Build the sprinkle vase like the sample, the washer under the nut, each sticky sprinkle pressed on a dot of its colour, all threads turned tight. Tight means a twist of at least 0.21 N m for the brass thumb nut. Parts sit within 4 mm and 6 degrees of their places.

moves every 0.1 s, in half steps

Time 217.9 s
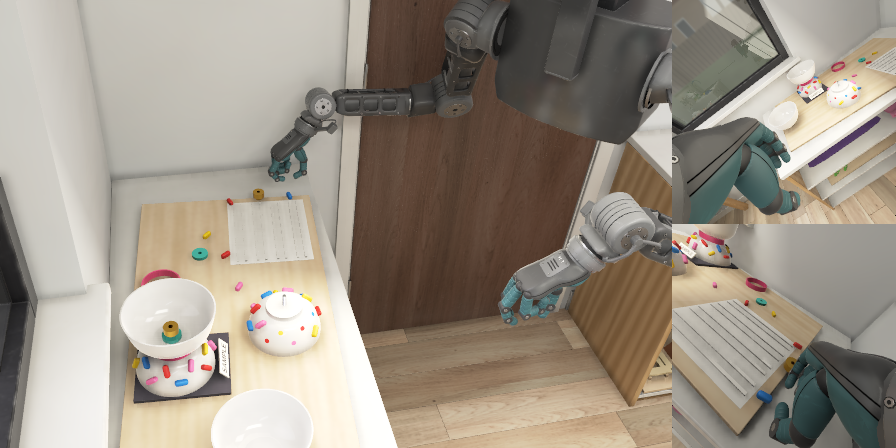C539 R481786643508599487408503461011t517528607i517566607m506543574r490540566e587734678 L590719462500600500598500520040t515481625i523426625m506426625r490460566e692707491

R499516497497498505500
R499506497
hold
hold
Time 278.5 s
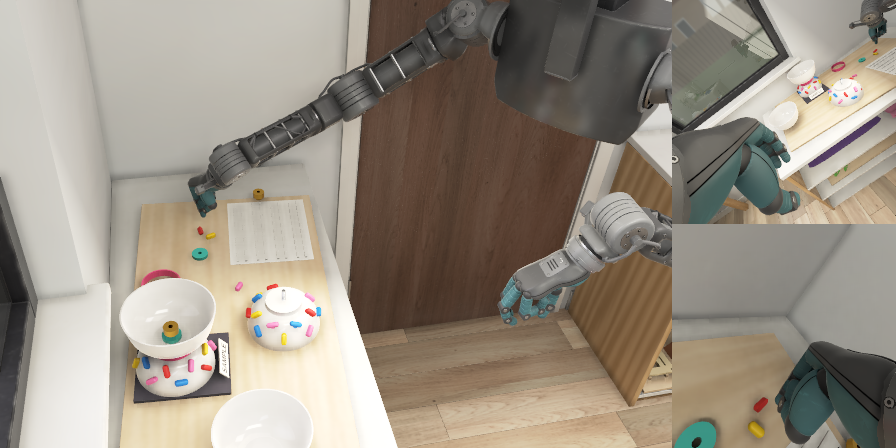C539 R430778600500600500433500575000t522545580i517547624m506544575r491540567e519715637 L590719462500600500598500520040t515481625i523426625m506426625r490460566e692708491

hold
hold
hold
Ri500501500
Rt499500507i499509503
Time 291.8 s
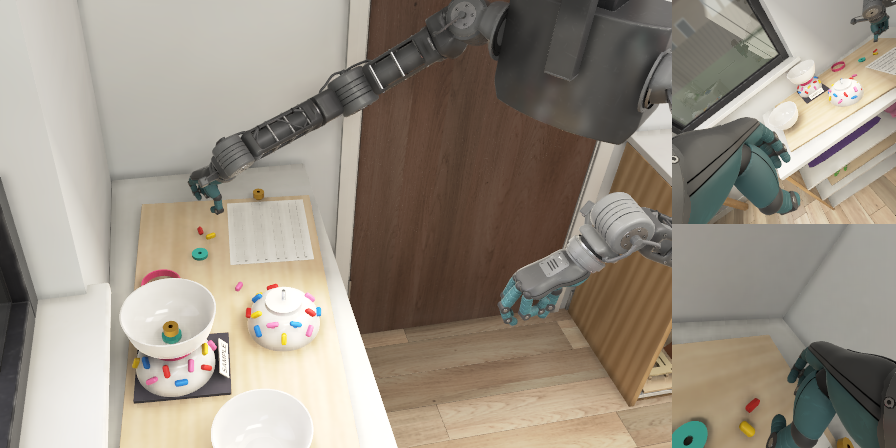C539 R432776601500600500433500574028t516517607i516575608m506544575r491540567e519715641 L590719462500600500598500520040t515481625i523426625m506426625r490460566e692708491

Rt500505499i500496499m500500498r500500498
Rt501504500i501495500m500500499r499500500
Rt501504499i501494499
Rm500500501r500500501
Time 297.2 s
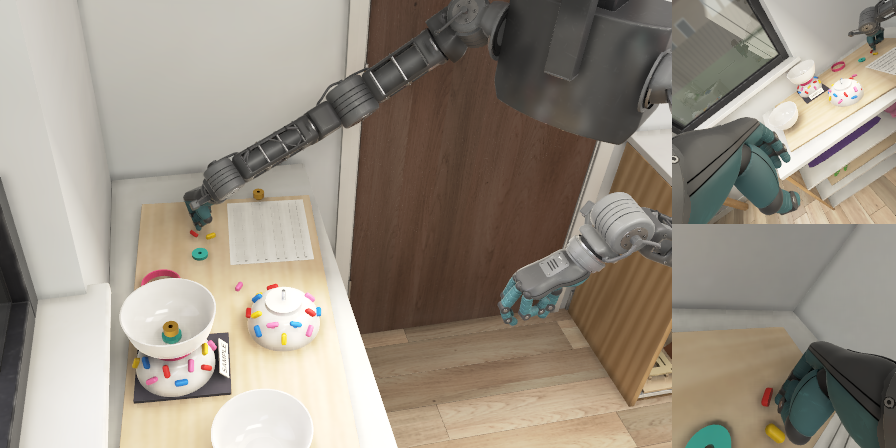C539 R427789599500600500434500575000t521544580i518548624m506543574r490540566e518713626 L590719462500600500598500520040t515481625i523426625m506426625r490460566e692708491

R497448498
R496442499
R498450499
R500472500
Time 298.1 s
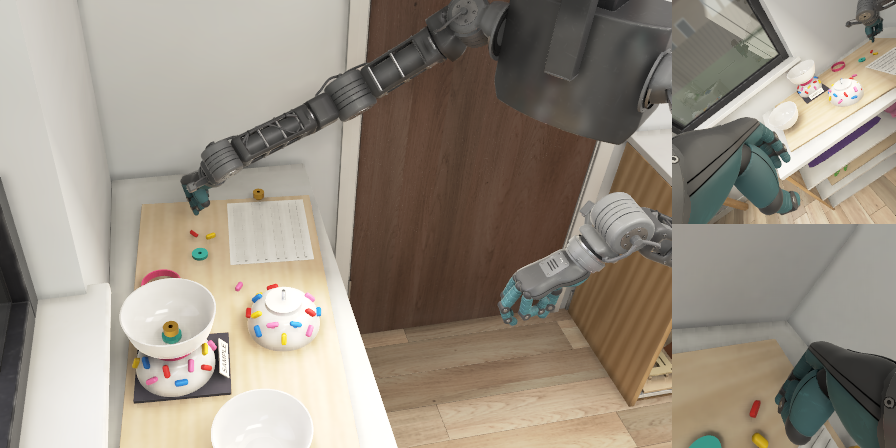C539 R426777598500600500434500575000t521544580i517548625m506543574r490540566e517713632 L590719462500600500598500520040t515481625i523426625m506426625r490460566e692708491

Rt497489532i497530504
Rt496463542i498542502
Rt495447530i499540498
Rt497456511i500532495
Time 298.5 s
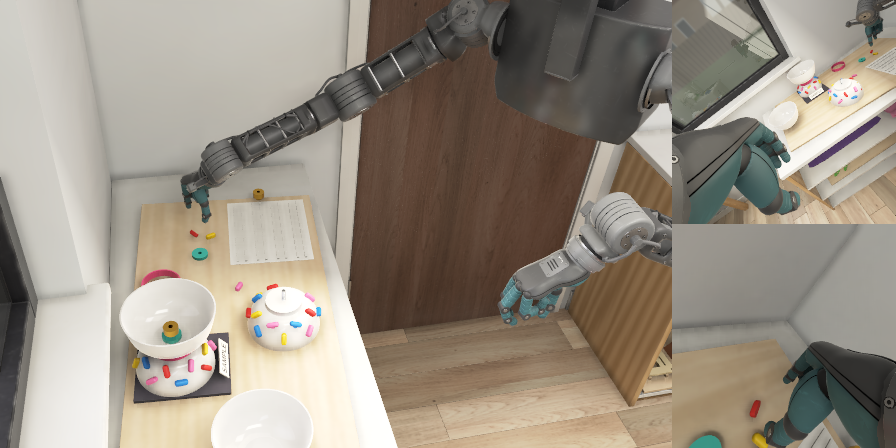C539 R426777598500600500434500575050t516503625i515592627m506544574r490540566e517713632 L590719462500600500598500520040t515481625i523426625m506426625r490460566e692708491

Rt499478500
Rt500493499
Rt500497499
hold
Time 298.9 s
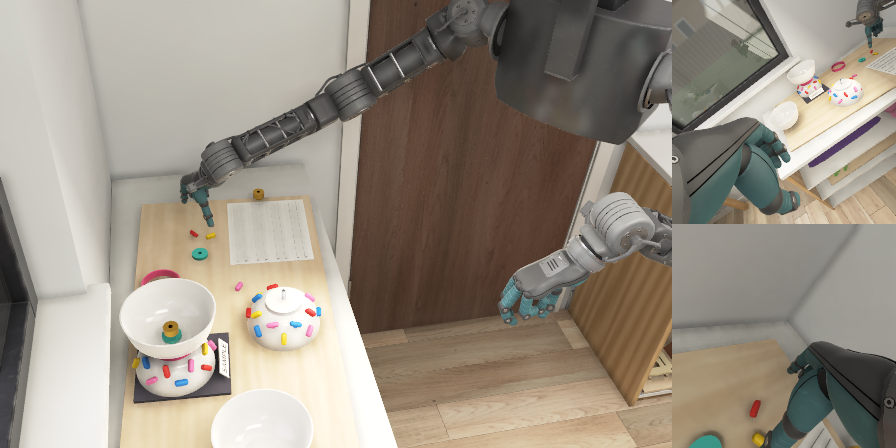C539 R426777598500600500434500575070t515489623i515605624m506544574r490540566e517713632 L590719462500600500598500520040t515481625i523426625m506426625r490460566e692708491

R500496500t500508501i500492502
R501480498t500516500i500488501
R503472492t500515498i500487500
R510482475t499511493i500490494
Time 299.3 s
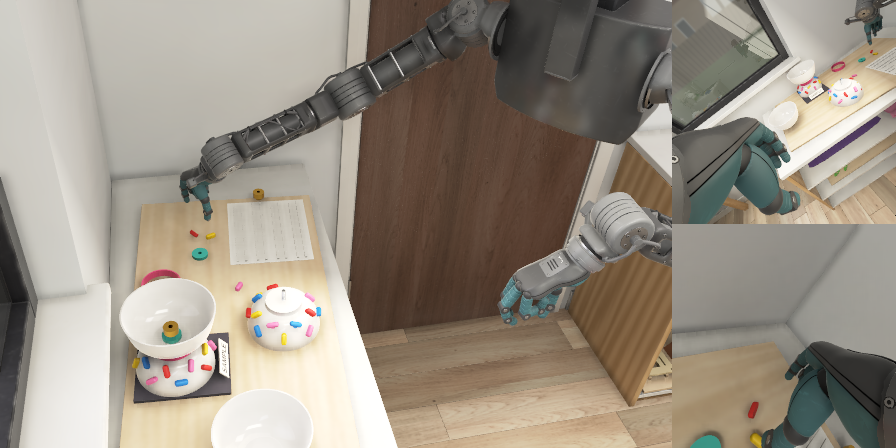C539 R427773597500600500434500575047t516504623i515591625m506544574r490540566e517713633 L590719462500600500598500520040t515481625i523426625m506426625r490460566e692708491

R516500463497498501500t500512486i500488485
R512514472t501510486i501488484
R504520491t501511490i501490489
R500512500t501510495i502490496
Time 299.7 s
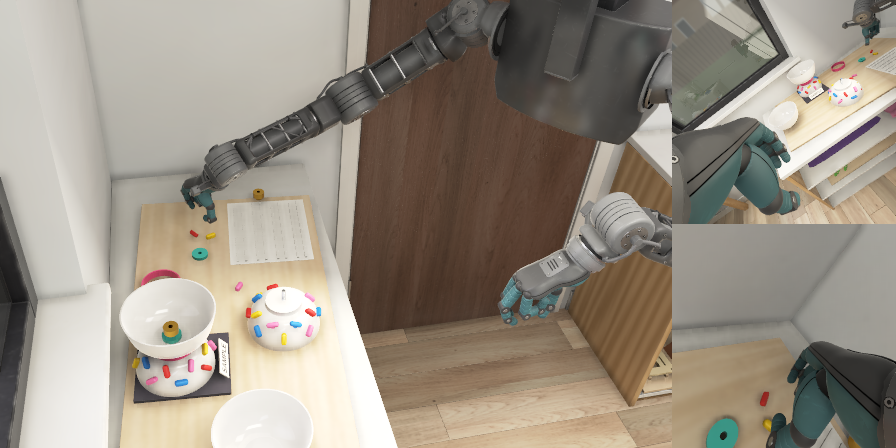C539 R429776592500600499433500574028t516516608i516577609m506543574r490540566e518713630 L590719462500600500598500520040t515481625i523426625m506426625r490460566e692708491

Rt500506497i499501501
Rt500501499i500502500
Rt500501500i500497499
Ri501494499
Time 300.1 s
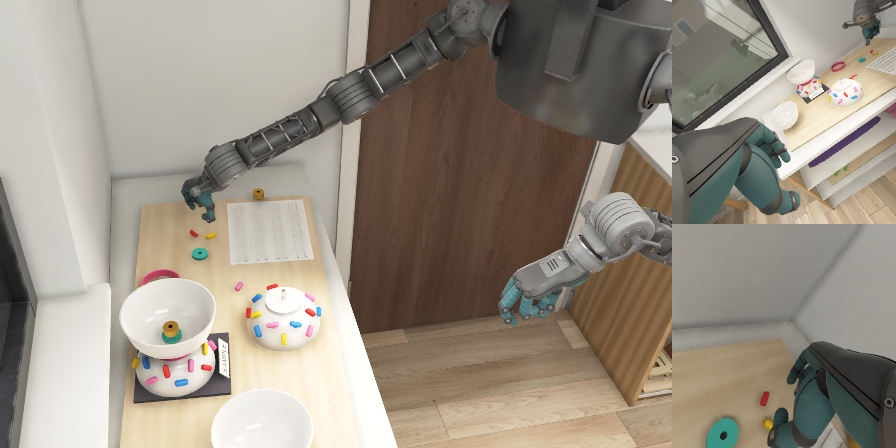C539 R429776592500600499433501574022t516522606i516574608m506543574r490540566e518714630 L590719462500600500598500520040t515481625i523426625m506426625r490460566e692708491

Ri500498499
Rt500502499i500499499
Rt507505501i500505502m500500502
Rt529519502i500521510m499503521r500499510
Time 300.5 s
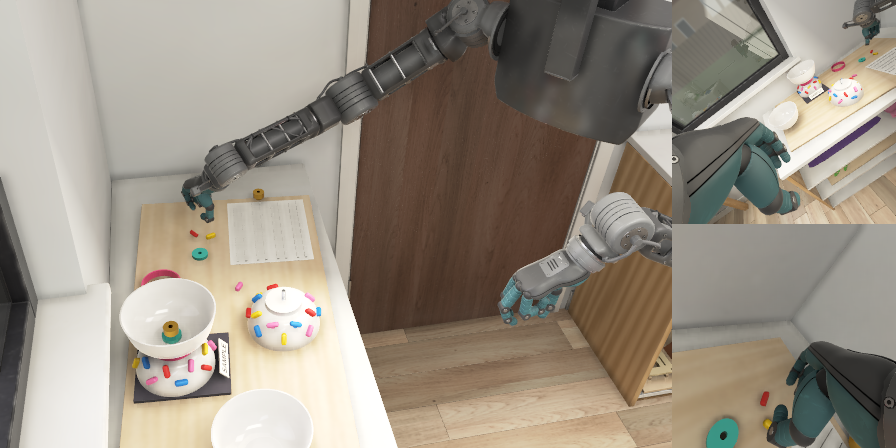C539 R429776592500600499433501574017t518525606i517572608m506543575r490540566e518714630 L590719462500600500598500520040t515481625i523426625m506426625r490460566e692708491

Rt545537494i501548505m497538549r498512537
Rt541552480i507560490m498591537r495557552
Rt517557469i508546481m499599506r493598524
Rt496545470i508519488r495585496
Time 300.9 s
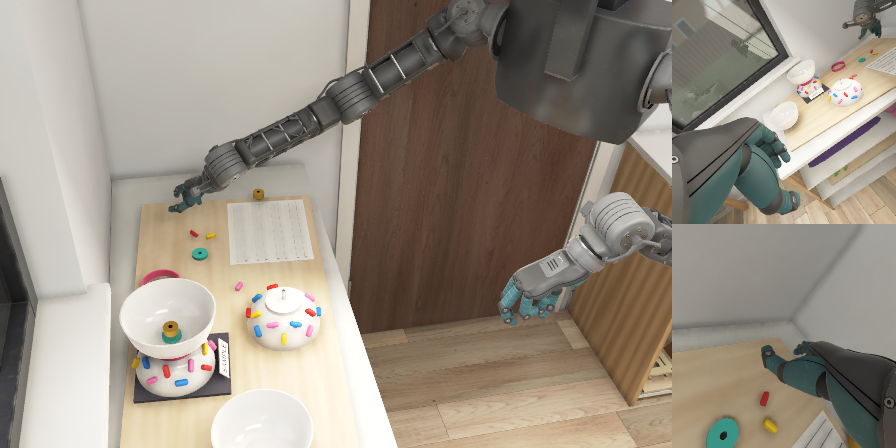C539 R429776592500600499433501574037t570578591i522635605m503626622r485595622e518714630 L590719462500600500598500520040t515481625i523426625m506426625r490460566e692708491

Rt490525482i505507494
Rt491508495i500497504m501502498r500510492
Rt496492508i493472521m500469516r501487508
Rt492476514i490440528m500424511r503445516
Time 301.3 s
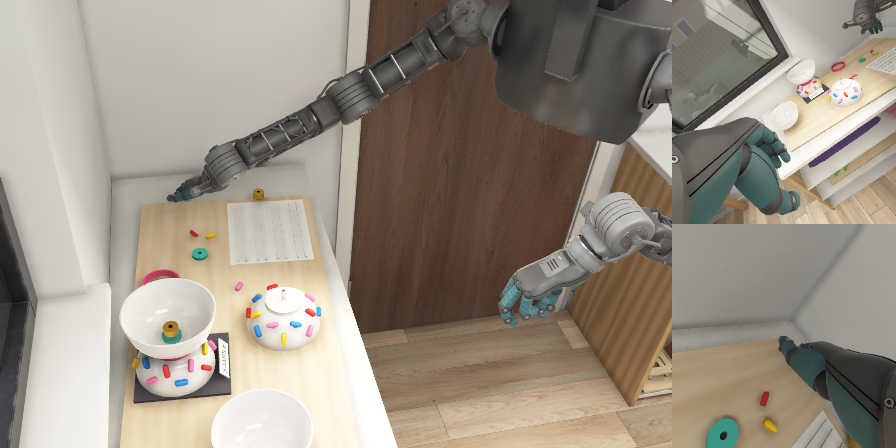C539 R429776592500600499433500574013t557597580i521624615m504627621r483629611e518714630 L590719462500600500598500520040t515481625i523426625m506426625r490460566e692708491

Rt482463512i494420518m501406473r506411489
Rt469456500i499437503m502434453r506422457
Rt474468495r506461449
Rt482479493i500490498
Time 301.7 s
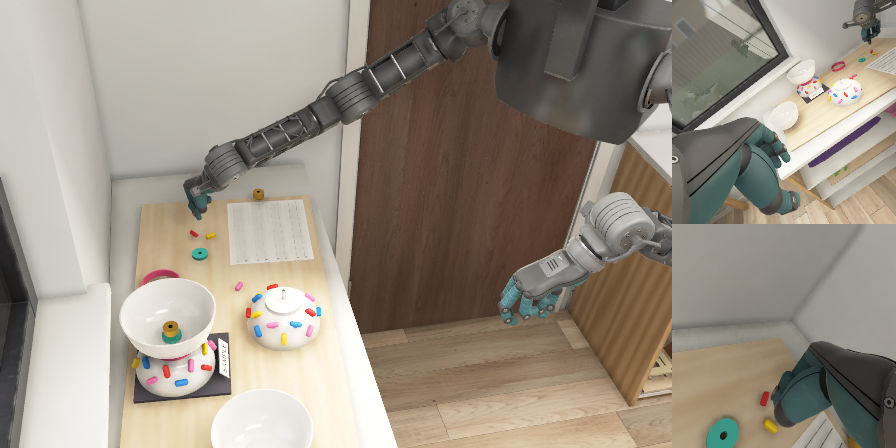C539 R429776592500600499433501574000t531554585i518548624m506545581r490540577e518714630 L590719462500600500598500520040t515481625i523426625m506426625r490460566e692708491

Rt493492496i499501500m501499494r500500491
Rt493494497i499503500m500500496r500500497
R500518500501500498500t493494498m500500497
R499542502t496497498i499505501
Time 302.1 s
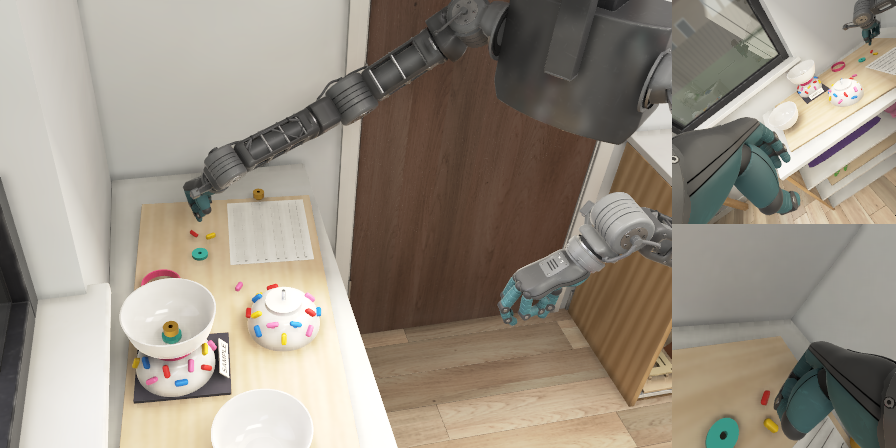C539 R429779593501600500433501574000t524546583i518545623m506544575r490540566e518714629 L590719462500600500598500520040t515481625i523426625m506426625r490460566e692708491

R498554499t497497498i499504501
R499554497502502501500t497498498
R501542498
R501528498t499500499i500499501
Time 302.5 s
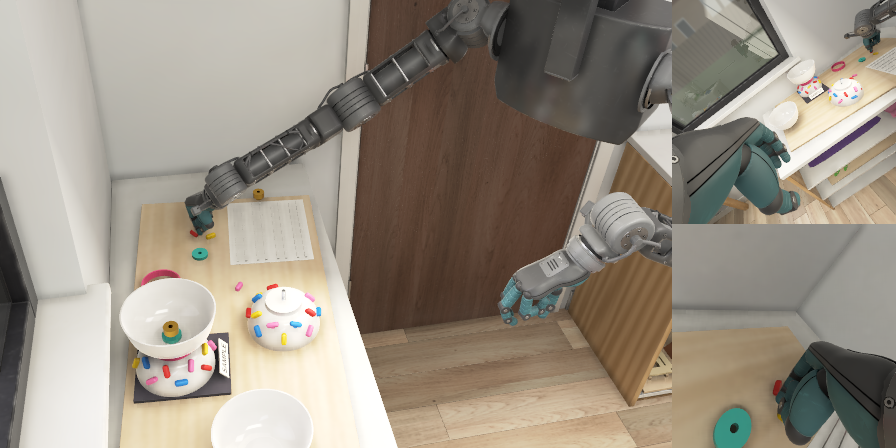C539 R429789592500600501434500575000t521544581i517549624m506544575r490540566e519713622 L590719462500600500598500520040t515481625i523426625m506426625r490460566e692708491

R499514502i499503502
Ri500500501
R500500500i500498499
hold
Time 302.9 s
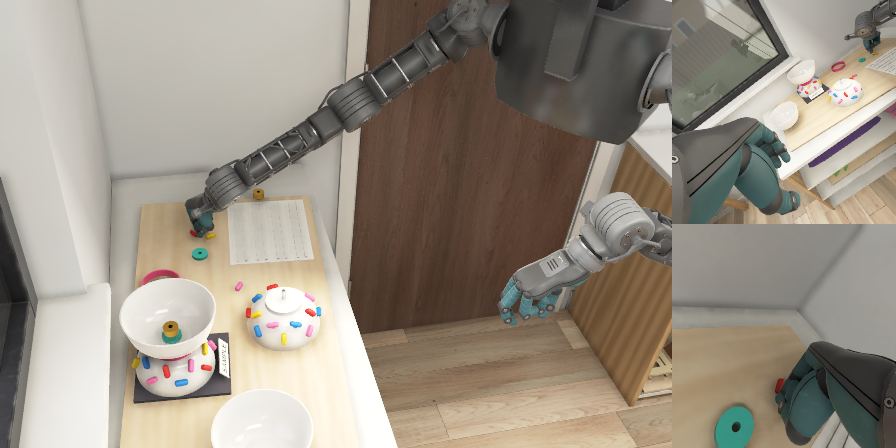C539 R429790592500600501434500575000t521544580i517548624m506544575r490540566e519713621 L590719462500600500598500520040t515481625i523426625m506426625r490460566e692708491

Ri500499500
Ri500499500
R498500499
R498504499498498499500i500499500
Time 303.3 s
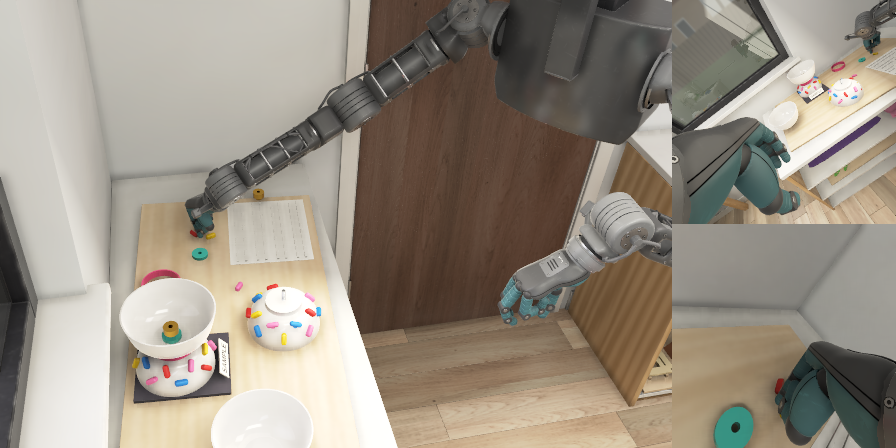C539 R429790592500600500433500575000t521544580i517547624m506544575r490540566e519713621 L590719462500600500598500520040t515481625i523426625m506426625r490460566e692708491

R498506499
R495504504i500501500
R492502504
R491500506
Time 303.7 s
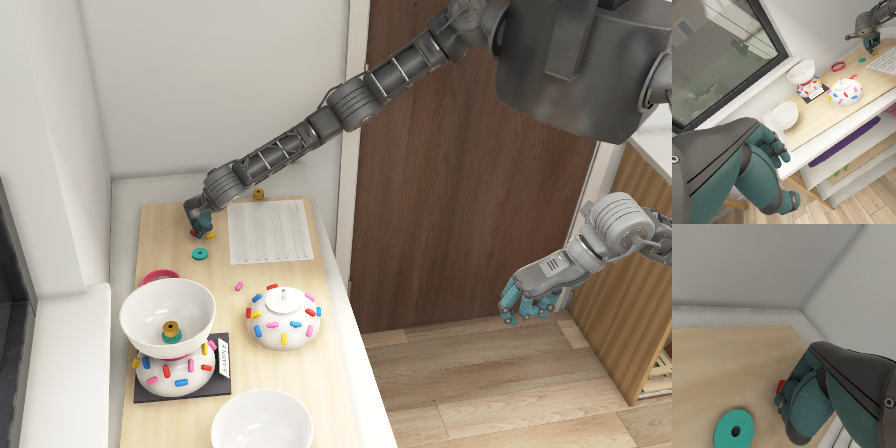C539 R428791593501600500433501574000t521544580i518545624m506544575r490540566e519712619 L590719462500600500598500520040t515481625i523426625m506426625r490460566e692708491

R491500506i500502501
R490500508i500502501
R491500506
R491500506
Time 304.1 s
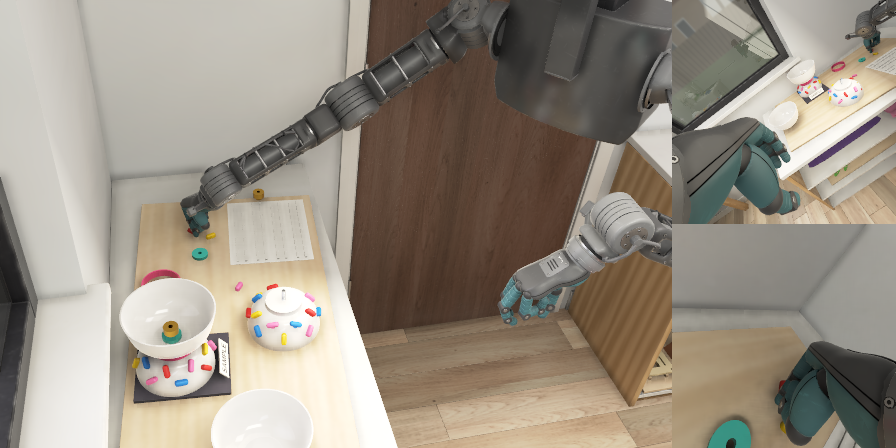C539 R426791595501600500433501574000t521544580i518547624m506544575r490540566e518710618 L590719462500600500598500520040t515481625i523426625m506426625r490460566e692708491

R491500506
R491500506
R492500504
hold
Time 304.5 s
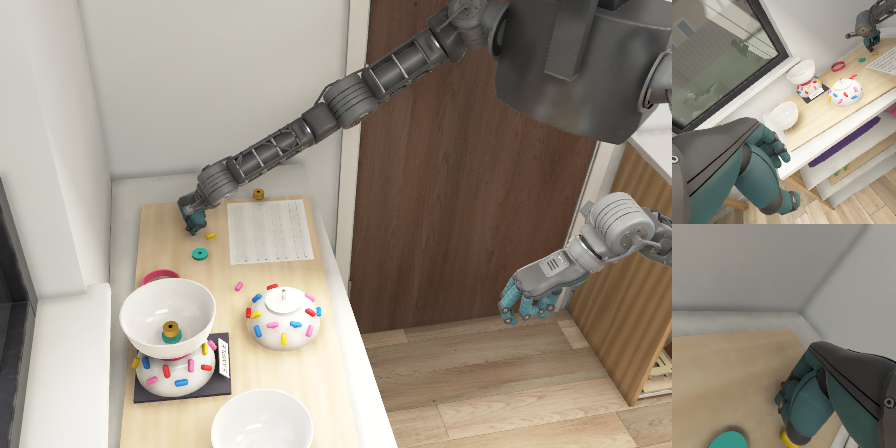C539 R424791596501600500433501574000t521544580i518547624m506544575r490540566e517707615 L590719462500600500598500520040t515481625i523426625m506426625r490460566e692708491

R500500500
hold
hold
R501496498i499501500
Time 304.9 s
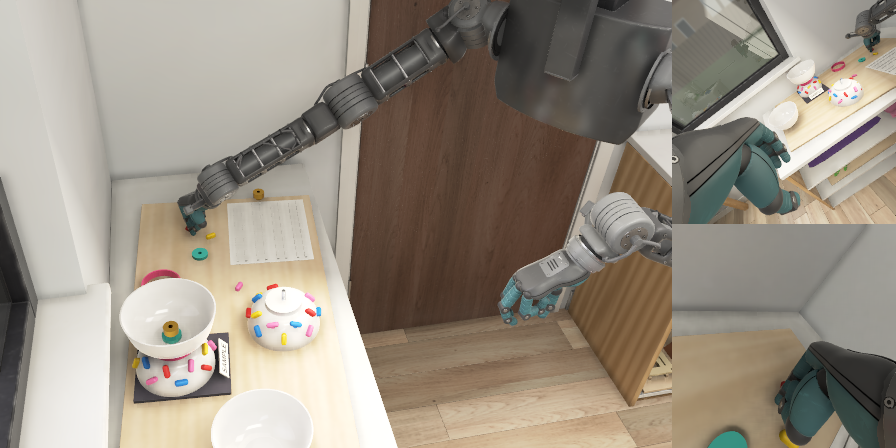C539 R424791596501600500433501574000t521544580i518547624m506544575r490540566e517707615 L590719462500600500598500520040t515481625i523426625m506426625r490460566e692708491

R505490496
R503476499
R498460503i500502501
R497446505i500502501
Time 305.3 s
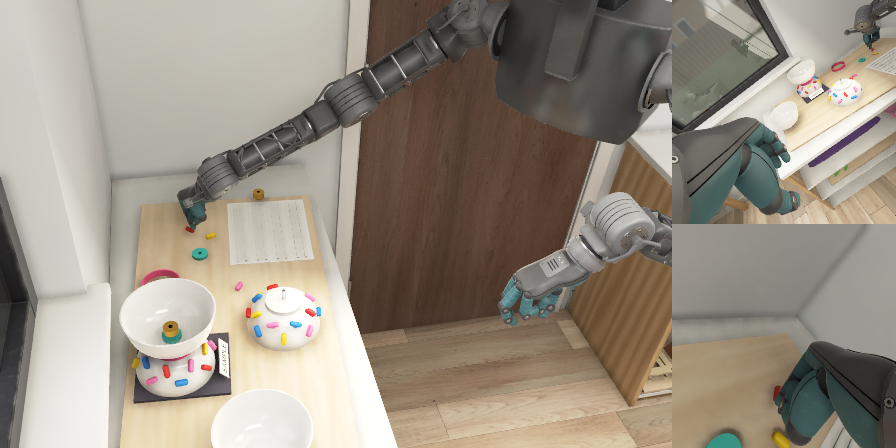C539 R424784596501600500433500574000t521544580i518547624m506544575r490540566e517710621 L590719462500600500598500520040t515481625i523426625m506426625r490460566e692708491

R498442503e495500543
R502458501500500500500e494496530
R500482500
hold
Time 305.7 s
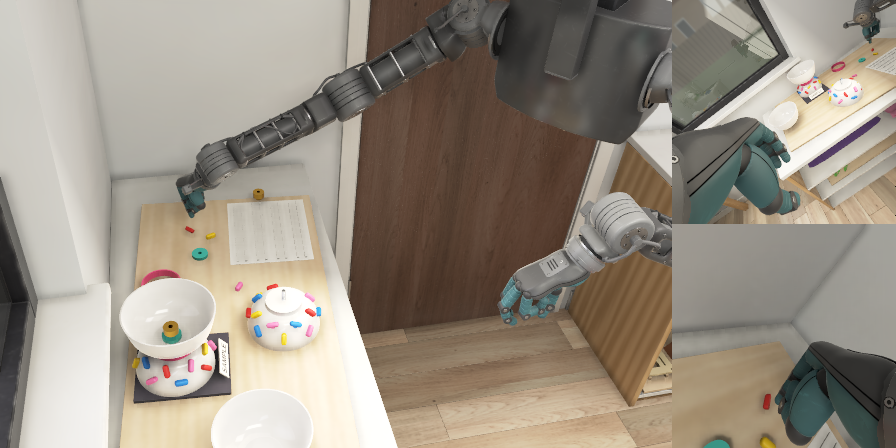C539 R424777596500600500433500574000t521544580i518547624m506544575r490540566e516710627 L590719462500600500598500520040t515481625i523426625m506426625r490460566e692707491

hold
hold
Rt500501503i499504501
Rt499498519i497519504
Rt497480539i497537504
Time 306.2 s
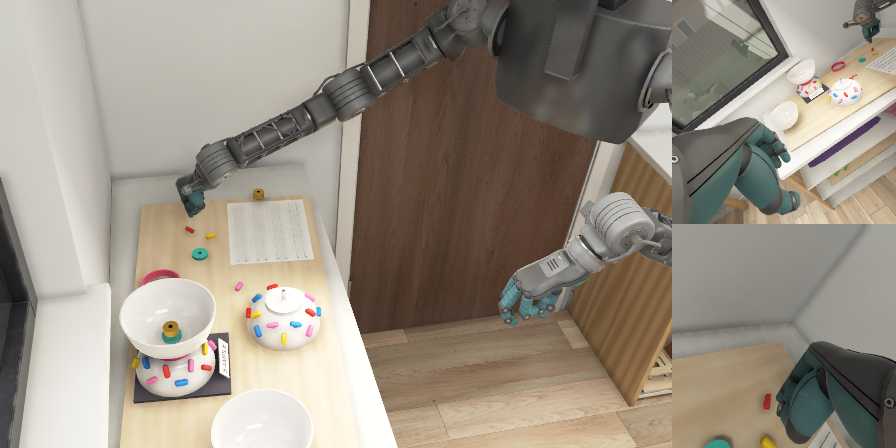C539 R424777596500600500433500574000t520544593i516558627m506544575r490540566e516710627 L590719462500600500598500520040t515481625i523426625m506426625r490460566e692707491

Rt495456539i498547500
Rt495448522i500539495
Ri501523495
Rt499484498
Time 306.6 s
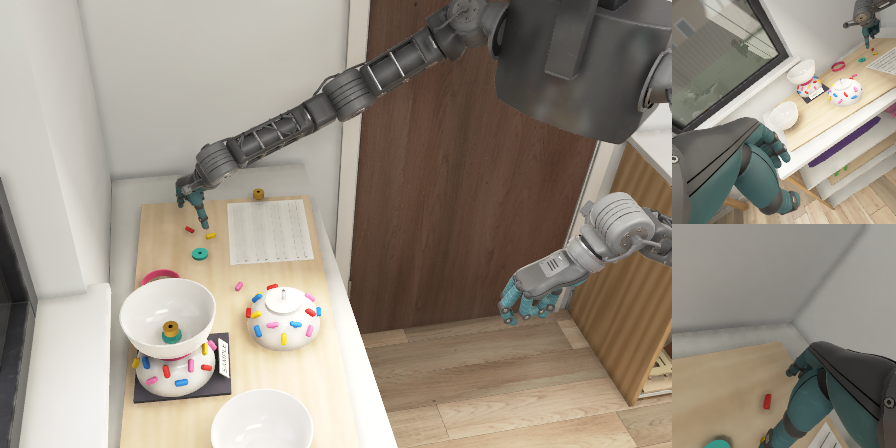C539 R424777596500600500433500574066t515491624i515601625m506544575r490540566e516710627 L590719462500600500598500520040t515481625i523426625m506426625r490460566e692707491

Rt500495498
hold
hold
Rt500499500
hold
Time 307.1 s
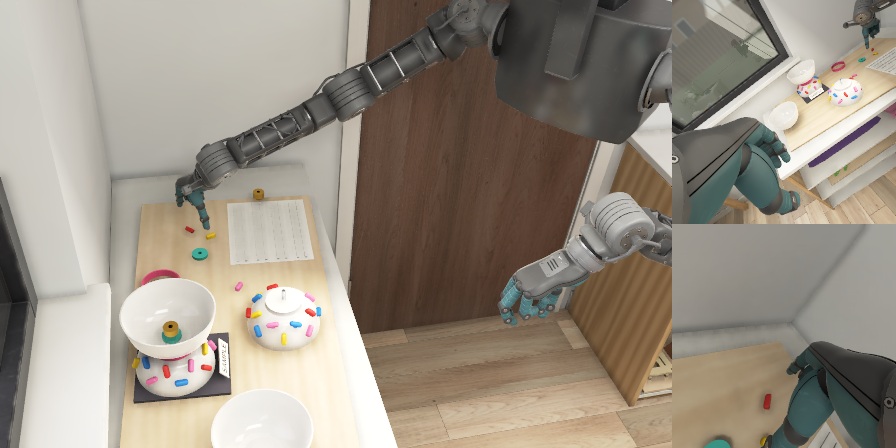C539 R424777596500600500433500574070t515488623i515603625m506544575r490540566e516710627 L590719462500600500598500520040t515481625i523426625m506426625r490460566e692707491

hold
hold
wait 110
R501500498 L503500499
R504500498 L504500501 B501499499
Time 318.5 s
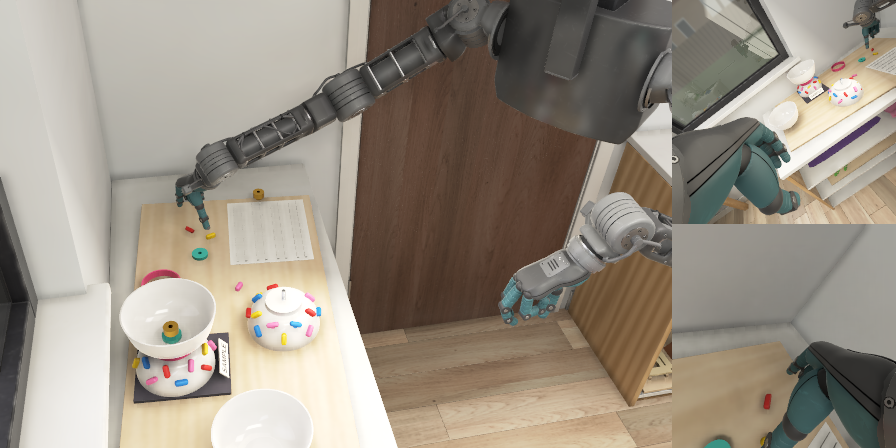C539 R424777596500600500433500574070t515488623i515603624m506544575r490540566e516710627 L590719462500600500598500520040t515481625i523426625m506426625r490460566e692707491

R505500496 L507500500 B502499498
R502498497 L507500500 B502499498
R505500493 L510500500500498500500 B502498498
R508502496500498500500 L512502501 B502498498
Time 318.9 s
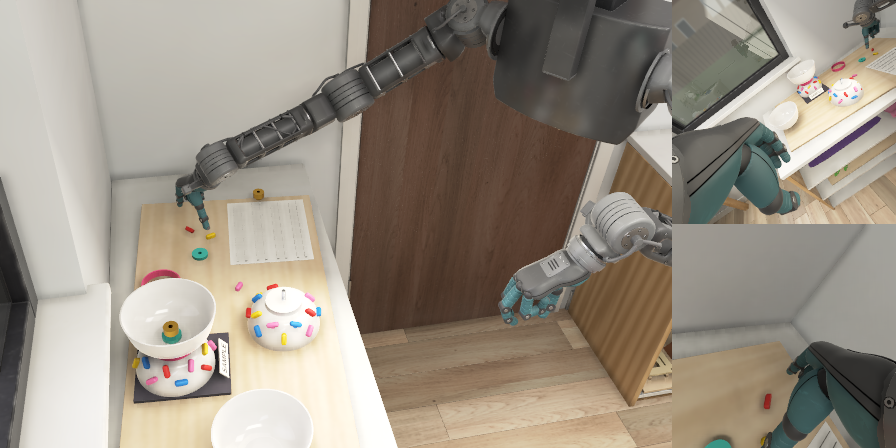C539 R424777596500600500433500575070t515488623i515603624m506544575r490540566e515711628 L590719462500600500598500520040t515481625i523426625m506426625r490460566e692707490

R508500496 L512500501 B503498497
R510500492 L516498499 B503497497
R510500490500498500500 L518500498500498500500 B504497497
R510498492 L519502501 B505497496
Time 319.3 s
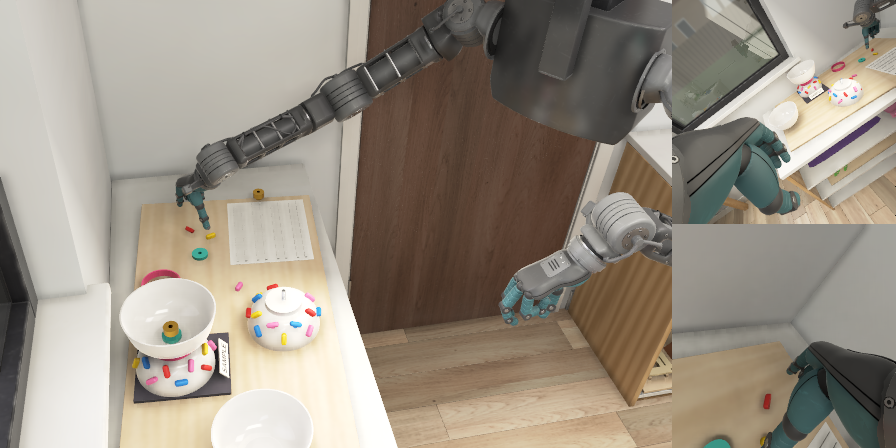C539 R424777596500600500433500574070t515488623i515603624m506544575r490540566e515712629 L591719462500600500598500521040t515481625i523426625m506426625r490460566e693707490

R512500489500498500500 L520500499500498500500 B504496495
R512500489 L522500500500498500500 B504496495
R514500490500498500500 L523502501500498500500 B505497495
R516500484 L526500498500498500500 B506496495
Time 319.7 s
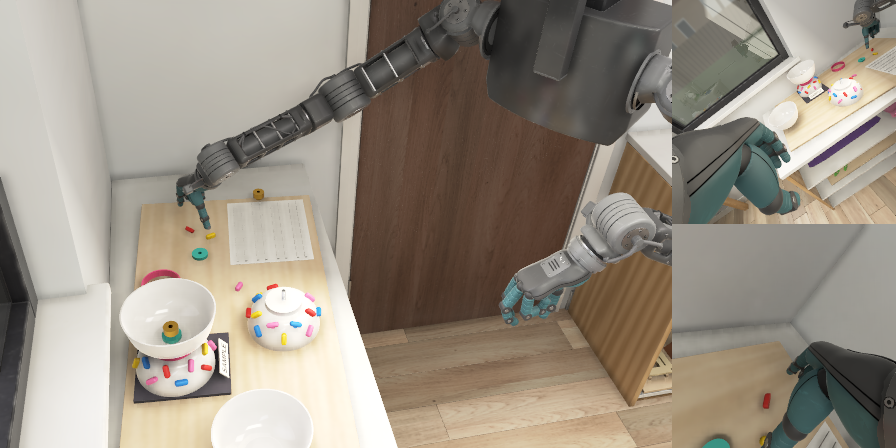C539 R424777596500600500433500574070t515488623i515603624m506544575r490540566e514714632 L591719462500600500598500520040t515481625i523426625m506426625r490460566e693707490

R515500486500498500500 L526498498500498500500 B506495495
R515500489500498500500 L525500503500498500500 B506495494
R518500488500498500500 L529500500500498500500 B506496494
R520500485500496500500 L532500500501496498500 B507495494
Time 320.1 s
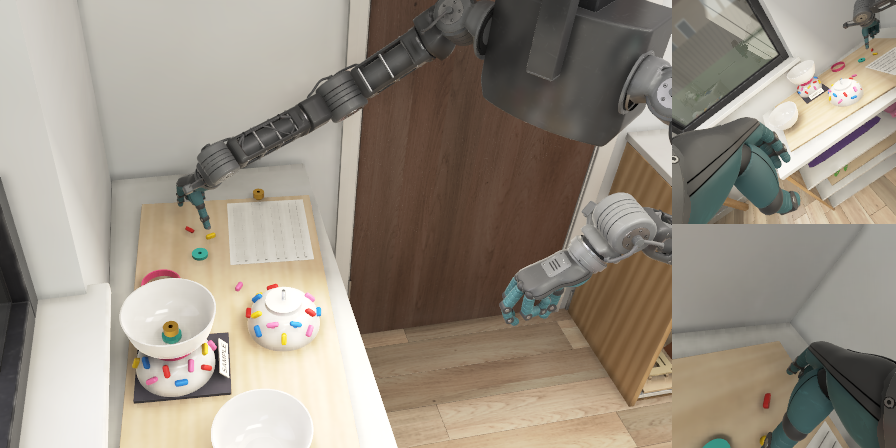C539 R424777596500600500433500574070t515488623i515603624m506544575r490540566e512715634 L591719462499600500598501520040t515481625i523426625m506426625r490460566e694705489

R519500484 L532500500 B507495494
R516498487500498500500 L530502502500498500500 B507495493
R520500482500496500500 L533500501500498500500 B507494493
R523504484 L536500501500496500500 B508494492
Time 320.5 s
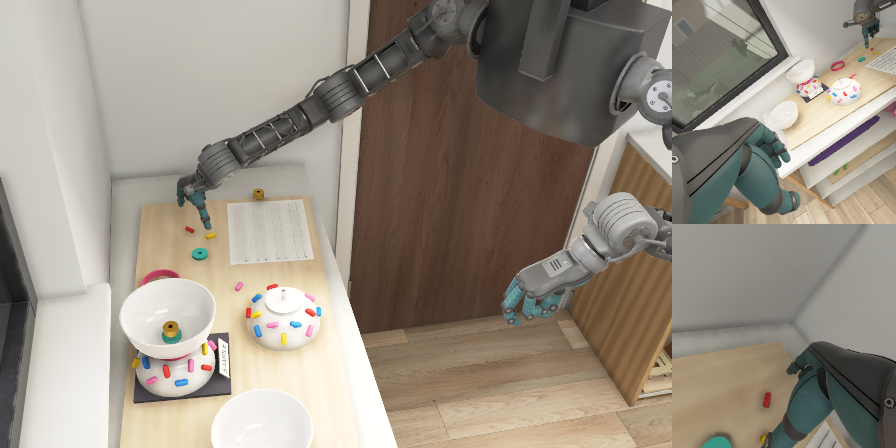C539 R425777596500600500433500574070t515488623i515603624m506544575r490540566e511717637 L591719463500600500598500521040t515481625i523426625m506426625r490460566e696703489

R520500485500498500500 L535500502 B509495492
R520498482498496499500 L534500499500496500500 B508495492
R522500481 L536500501 B508494493
R522502486500498500500 L538502504502496501500 B509494493
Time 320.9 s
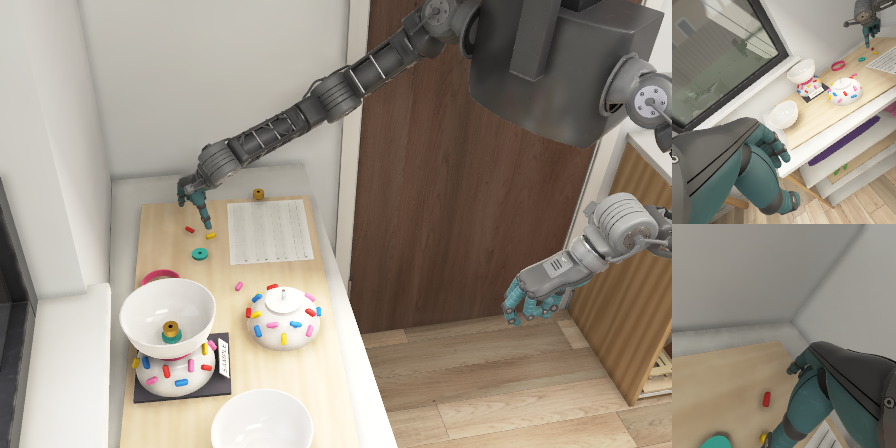C539 R425777596500600499433500574070t515488623i515603624m506544575r490540566e509719640 L592719463500600500598500521040t515481625i523426625m506426625r490460566e698699488

R522500481500496500500 L538500502 B509494492
R522498481 L537500499500498500500 B509494492
R523500484501496498500 L539502503501496498500 B509494492
R521500483 L538500502501496498500 B509494492
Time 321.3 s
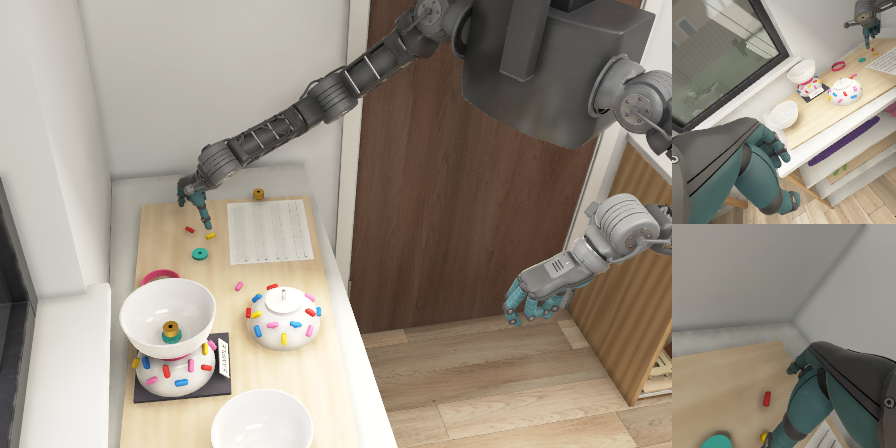C539 R425777595500600500433500574070t515488623i515603624m506544575r490540566e507721642 L592719462500600500598500521040t515481625i523426625m506426625r490460566e700693489

R521500483500496500500e503502507 L537500503 B509495491
R523500484 L537500503500496500500e531500526 B509495491
R523500484500498500500 L537500503e527510528 B509494492
R523500484500496500500 L537500503500496500500e522524532 B509494492
